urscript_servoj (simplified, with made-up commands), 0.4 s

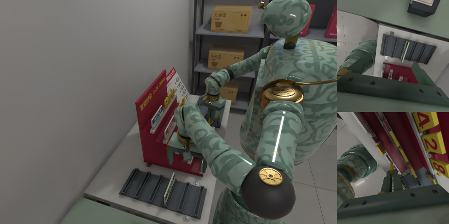R joints 56 22 -74 123 112 -140 -110, 309 -53 156, 0 -1 -100, 97 -26 0, 5. L joints 87 91 -87 138 120 -105 -6, 294 367 246, 0 0 -100, 100 7 0, 110. Torso joints 378. Base. Camera 138 834 824, 35 -74 -58, -91 -40 -3
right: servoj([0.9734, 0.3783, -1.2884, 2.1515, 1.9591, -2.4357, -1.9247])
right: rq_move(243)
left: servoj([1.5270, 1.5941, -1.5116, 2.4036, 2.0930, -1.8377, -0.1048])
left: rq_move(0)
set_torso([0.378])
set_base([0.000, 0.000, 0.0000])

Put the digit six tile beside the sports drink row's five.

right: servoj([0.8630, 0.3208, -1.2894, 2.1148, 1.8408, -2.4581, -2.2728])
right: rq_move(255)
left: servoj([1.5264, 1.5939, -1.5121, 2.4024, 2.0923, -1.8365, -0.1065])
set_base([0.000, 0.000, -0.0001])
